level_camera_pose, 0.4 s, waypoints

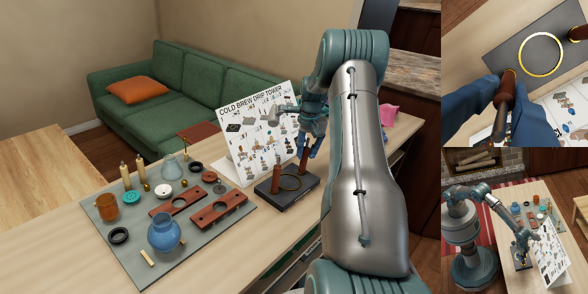R 290 597 835, 0 100 -1, -99 0 14, 24. Base. Camera 713, 0 56 83, 100 0 0
R573649459500600499401500514024 B500500500

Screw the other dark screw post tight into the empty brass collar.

R574649461500600500455500589018
